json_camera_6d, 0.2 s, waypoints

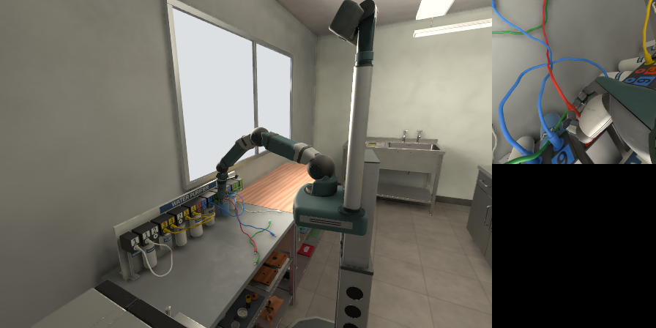R -139 230 1515, 11 56 82, -29 81 -51, 1, tips 19 35 106, 18 57 109, 6 45 62. Base. Camera 768, -4 -97 -25
{"arm": {"position": [-0.139, 0.230, 1.515], "rotation": [0.952, 0.180, -0.248, -0.287, 0.809, -0.513], "gripper": 0.001, "thumb": [0.019, 0.035, 0.106], "index": [0.018, 0.057, 0.109], "middle": [0.006, 0.045, 0.062]}, "base": [0.000, 0.000, 0.000]}

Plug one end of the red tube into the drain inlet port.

{"arm": {"position": [-0.137, 0.230, 1.517], "rotation": [0.949, 0.184, -0.258, -0.295, 0.809, -0.508], "gripper": 0.001, "thumb": [0.021, 0.056, 0.093], "index": [0.023, 0.037, 0.094], "middle": [0.006, 0.045, 0.062]}, "base": [0.000, 0.000, 0.000]}
